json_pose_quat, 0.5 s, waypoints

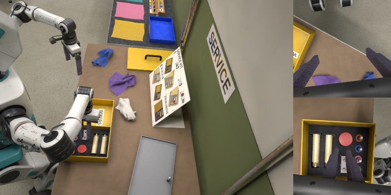R 288 -333 95, -17 -18 -97, -72 69 0, 20. L 437 55 184, 0 0 -100, 0 100 0, 128. Base. Camera 67 -891 1131, 47 44 -77, 78 -61 13
{"right": {"position": [0.288, -0.333, 0.095], "rotation": [0.116, 0.391, -0.912, 0.050], "gripper": 0.020}, "left": {"position": [0.437, 0.055, 0.184], "rotation": [0.000, 0.000, 1.000, 0.000], "gripper": 0.128}, "base": [0.000, 0.000, 0.000]}

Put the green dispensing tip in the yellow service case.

{"right": {"position": [0.365, -0.465, 0.096], "rotation": [0.104, 0.638, -0.757, 0.098], "gripper": 0.023}}
